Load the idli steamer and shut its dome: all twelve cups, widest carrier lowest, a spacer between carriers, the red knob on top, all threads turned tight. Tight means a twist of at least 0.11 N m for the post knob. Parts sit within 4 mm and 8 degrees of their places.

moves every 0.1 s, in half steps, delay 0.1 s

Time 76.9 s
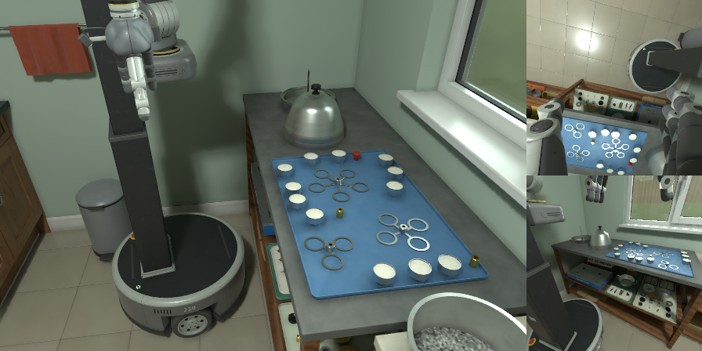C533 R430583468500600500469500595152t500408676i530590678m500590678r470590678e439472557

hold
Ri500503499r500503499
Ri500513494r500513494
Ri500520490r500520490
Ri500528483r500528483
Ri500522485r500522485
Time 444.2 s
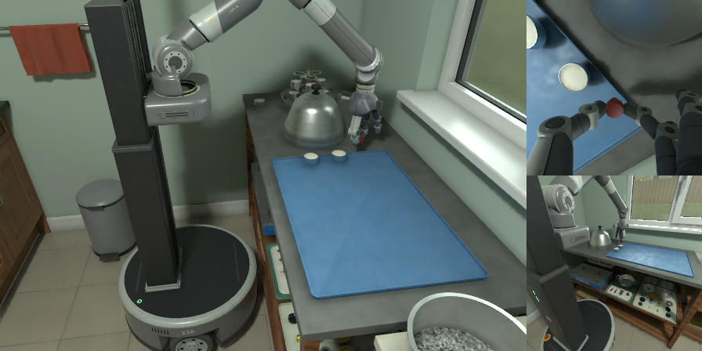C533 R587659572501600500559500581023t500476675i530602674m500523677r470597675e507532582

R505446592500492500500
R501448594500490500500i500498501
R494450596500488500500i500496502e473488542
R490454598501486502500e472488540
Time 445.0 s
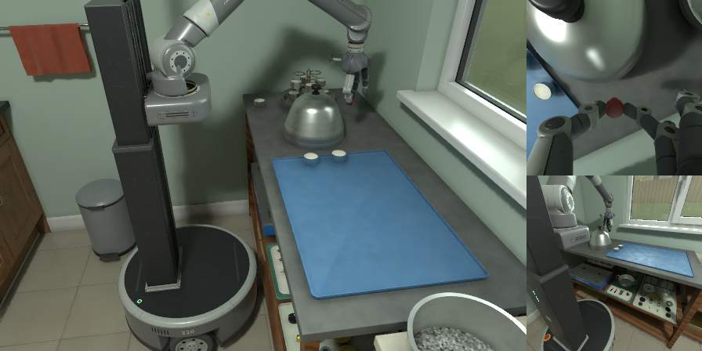C533 R583638614501600500542500591023t500476675i530597676m500523677r470595676e494526598

R470462597501482502500e473492530
R466464596501482502500
R464466597500482500500
R463468595500482500500
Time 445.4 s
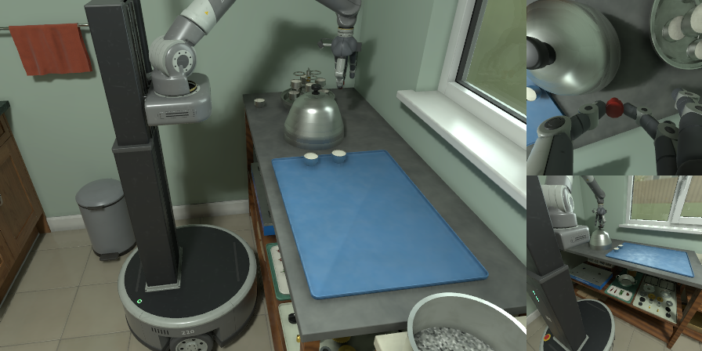C533 R574629638500600500528500596023t500476675i530597676m500523677r470595676e488524604

R462472598500482500500
R460474598500482500500
R460478598500484500500
R459482597501484502500
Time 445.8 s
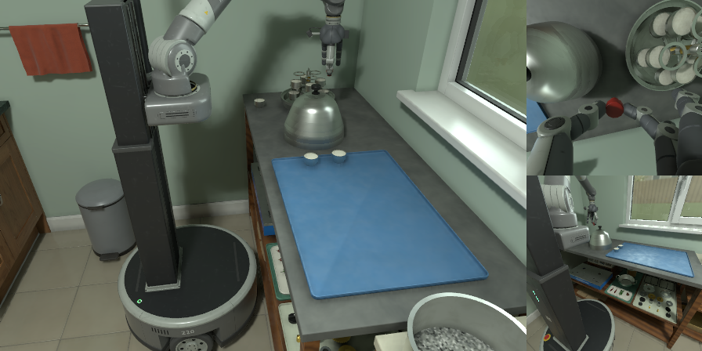C533 R566624657501600499516500599023t500476675i530597676m500523677r470595676e484525611

R459488597501484502500
R460492598502486499500e485526544
R461496600502488499500
R463502600500488500500
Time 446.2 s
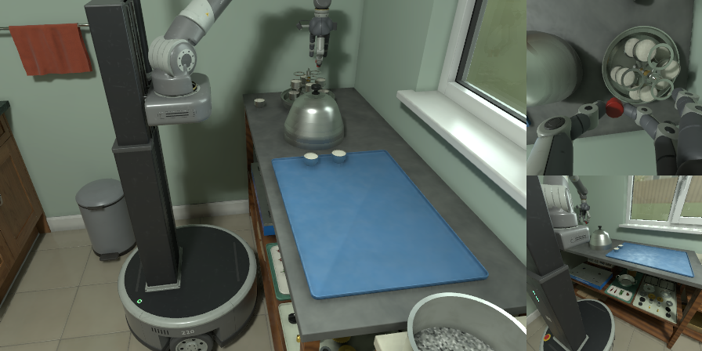C533 R557622679500600500505500600023t500476675i530597676m500523677r470595676e481531620

R470510586500490500500
R477516570
R485518546502498499500
R492520524
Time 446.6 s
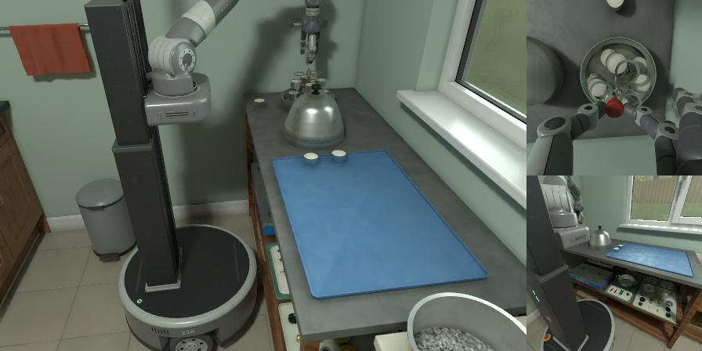C533 R552625694500600499500501600023t500476675i530597676m500523677r470595676e481541627

R499512509
hold
hold
hold
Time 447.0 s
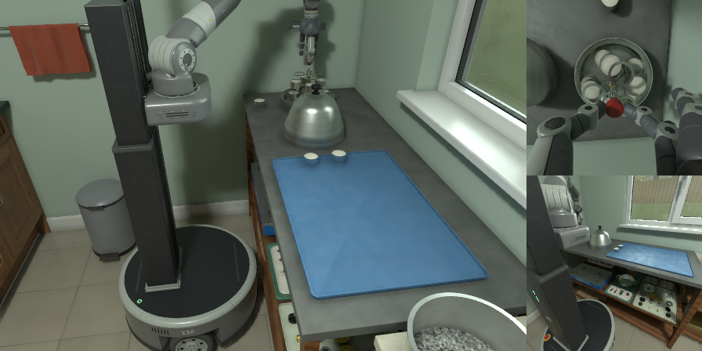C533 R551626696501600500500500600023t500476675i530597676m500523677r470595676e481542628

R500506496
R500512494
R500514496
R502514499
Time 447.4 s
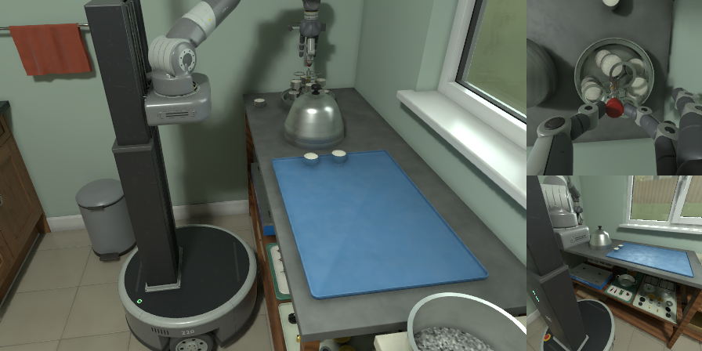C533 R551628695500600500500500600023t500476675i530597676m500523677r470595676e481542627

R500516500
R500514500
R499510498
R499508498
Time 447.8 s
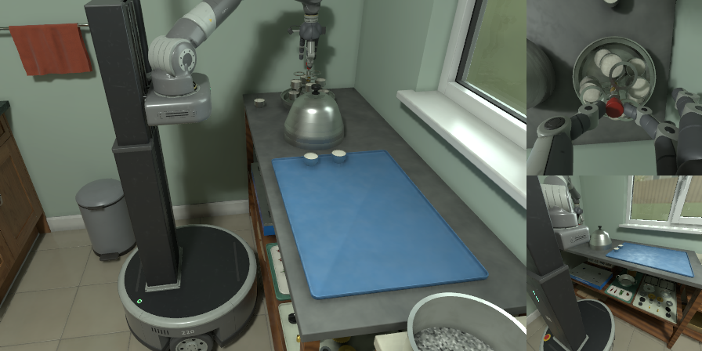C533 R552632695501600500500500600023t500476675i530597676m500523677r470595676e481543628

R500504500
hold
hold
R500500500500522500500t500513496i500499500m500480493
R500500500500548500500t500517494m500473489
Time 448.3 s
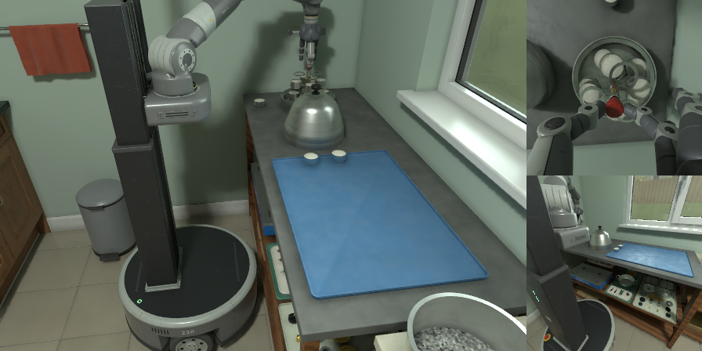C533 R551632695500600500503500600023t500476675i530597676m500523677r470595676e481543628

R500500500500574500500t500518493i500499500
R500500500500594500500i500499500m500473488
R500500500500604500500
R500500500500606500500i500499500
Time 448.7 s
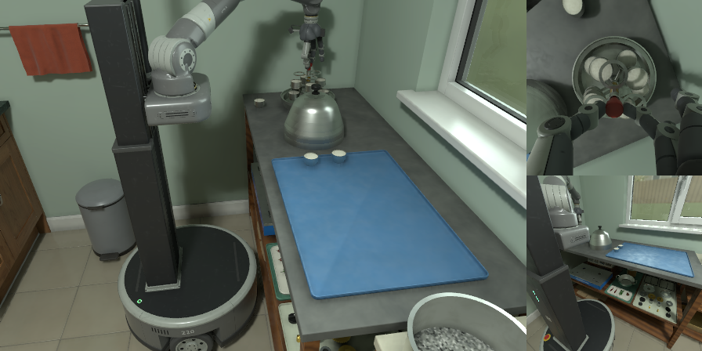C533 R551632695500600500559500580023t500476675i530595676m500522677r470595676e479544630

R500500500500606500500e483512517
R502500499502606499500
R500500500502604499500
R502500499502604499500
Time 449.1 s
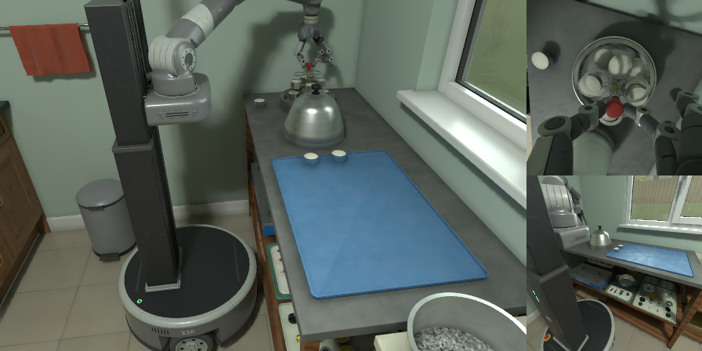C533 R551632695500600500599500512022t500476675i530594676m500522677r470595676e475546634

R502500499500606500500
R502500499500606500500
R502500499502604499500e483514517
R502500499502606499500
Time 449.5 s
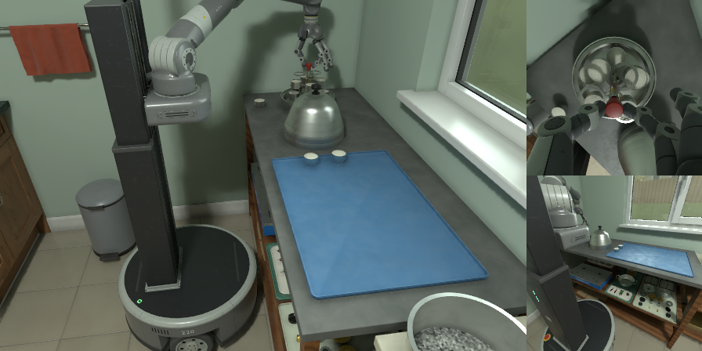C533 R551632695500600500577500436022t500476675i530595676m500522677r470595676e472549637

R502500499500606500500
R502500499500606500500
R502500499500606500500
R502498499502604499500
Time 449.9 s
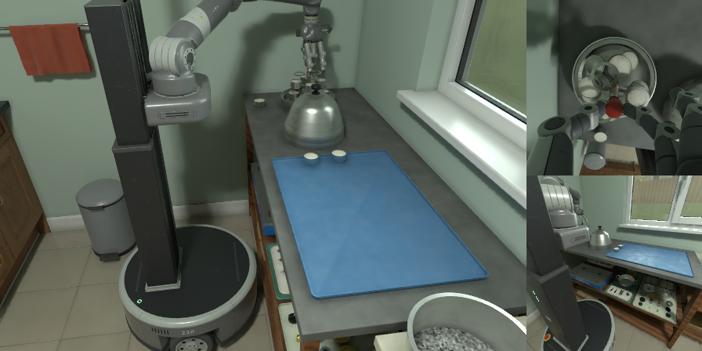C533 R551632695500600500507500400023t500476675i530595676m500522677r470595676e470553640

R502498499502604499500e487520516
R502498499500602500500
R502498499500582500500
R502498499500558500500
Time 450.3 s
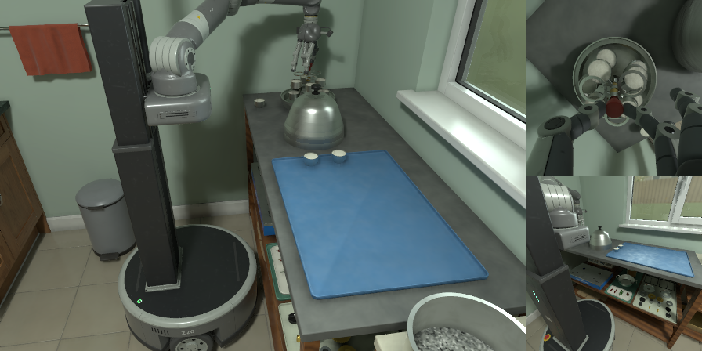C533 R551632695500600500435501424023t500476675i530595676m500522677r470595676e467557643

R501498497500532500500
hold
hold
R502502499500500500500t500514495m500479492
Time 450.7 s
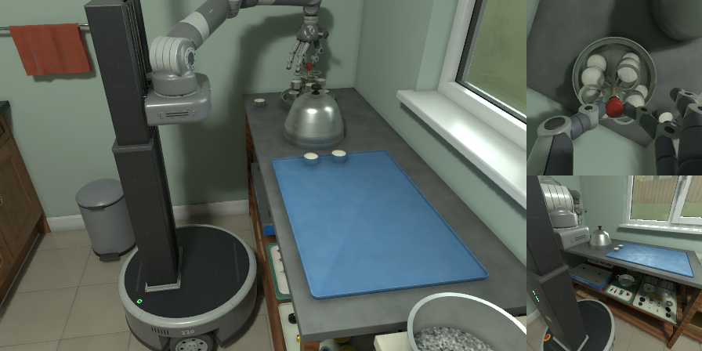C533 R551632695500600500421500439022t500476675i530595676m500522677r470595676e467558643

R500506500500498500500t500505499m500493498
R499504498500486500500t500499500m500501500
R499504498500470500500t500498500m500502500
R499504498500438500500t500497500m500503500
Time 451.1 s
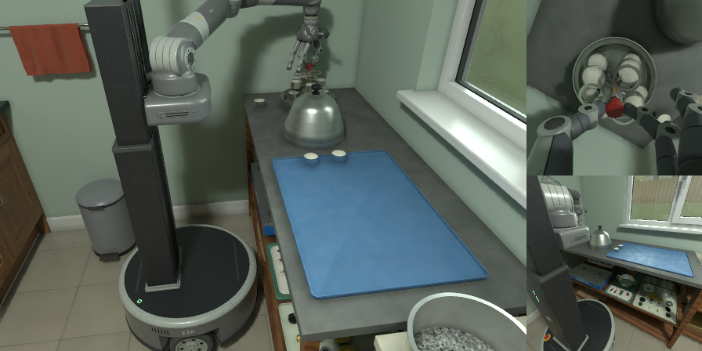C533 R551633695501600500428501430027t500474676i530595676m500524678r470595676e467557643

R500502500498408501500t500496500m500503500
R500500500498398501500i500502499r500502499
R500498500500396500500e509484490
R499498498501396502500t500498500i500514493m500502500r500515492
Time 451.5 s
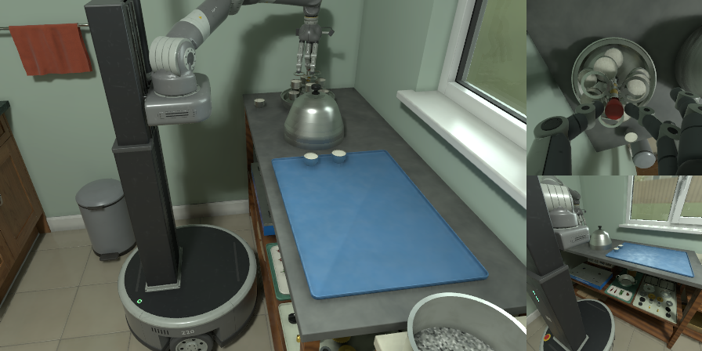C533 R552633695500600500494500400033t500471676i530596675m500527678r470596675e470553640

R498500501501398502500i500517491r500517491
R500500500500398500500i500520488r500516490
R500500500500396500500t500499500i500516488r500515489
R500498500500396500500i500512491r500512491
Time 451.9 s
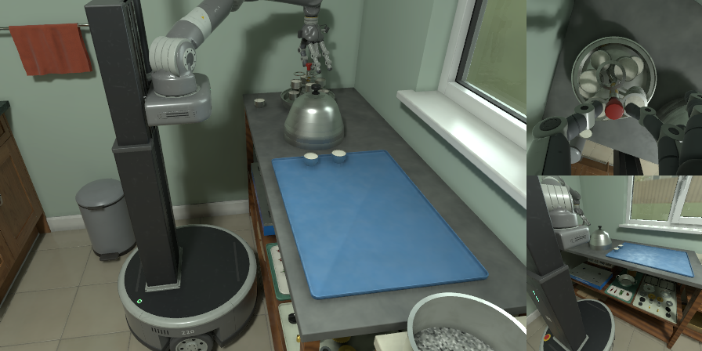C533 R551633695500600500567500426036t500469676i530617663m500528678r470615664e473550637

R501498497500396500500i500507494r500509493
R499498498500396500500e509488490
R500500500500398500500i500500499r500501499
R498502501500398500500
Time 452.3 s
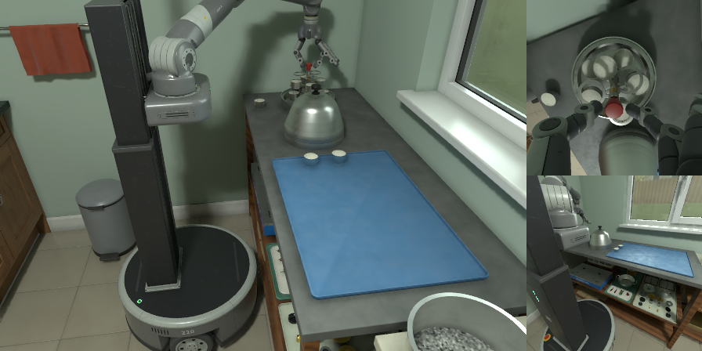C533 R551633695500600500600500497036t500469676i530620661m500528678r470623659e475547634

R500498500500396500500i500503497r500502498
R499498498500396500500i500503497
R499500498498398501500i500503497
R500500500498398501500i500503497r500503497
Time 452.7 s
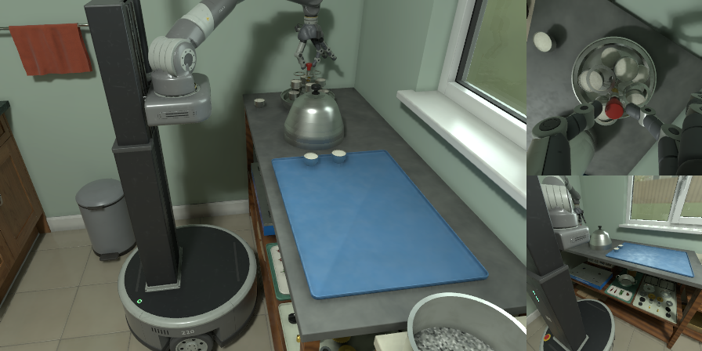C533 R551633695500600500572500569036t500469676i530618663m500528678r470622659e478545631

R502498499500396500500i500503497
R500498500500396500500e511494489
R499500498500398500500i500505496
R500502500500396500500
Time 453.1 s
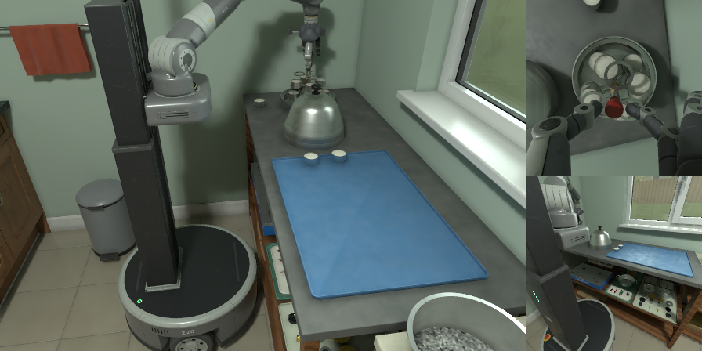C533 R551633695500600500491500600036t500469676i530617663m500528678r470622659e481543628

R502500499500396500500i500505496
R500498500500398500500i500505496
R500498500498398501500i500504496
R500500500498396501500
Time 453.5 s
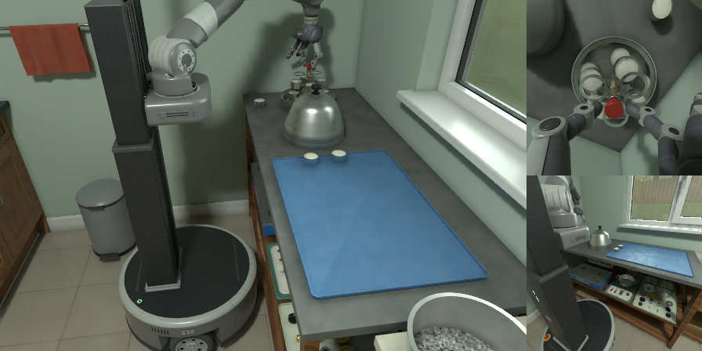C533 R551633695500600500429500571036t500469676i530622660m500528678r470622659e485542625

R500500500500396500500i500504496e508498493
R499500498500398500500
R499500498500400500500
R502500499500418500500
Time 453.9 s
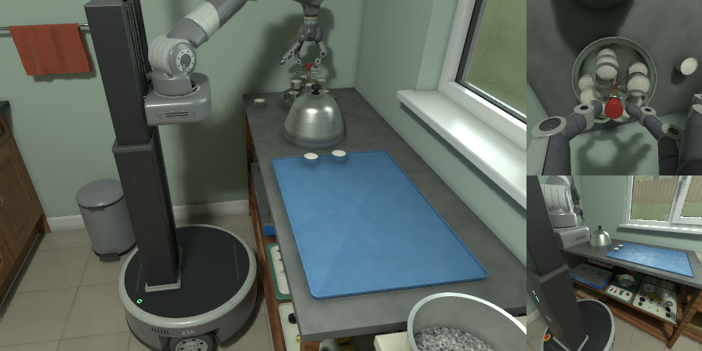C533 R551633695500600500400500500036t500469676i530621660m500528678r470622659e487542622

R502500499500442500500
R498500501500470500500
hold
hold
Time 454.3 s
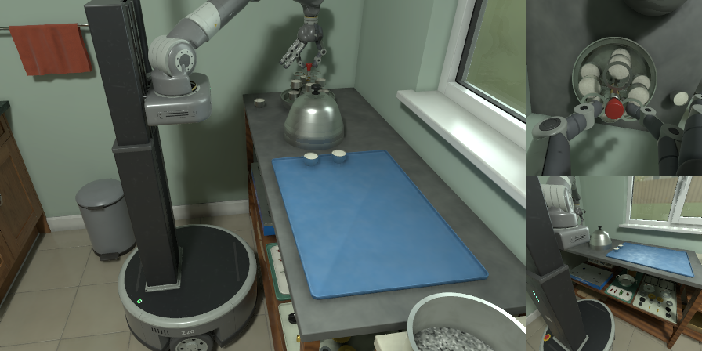C533 R551633695500600500404500472036t500469676i530621660m500528678r470622659e489542621

R500498500t500504500i500503497m500497500r500502498
Rt500505500m500496500
hold
Rt500505500i500504496m500496500r500503497
Rt500505500m500496500
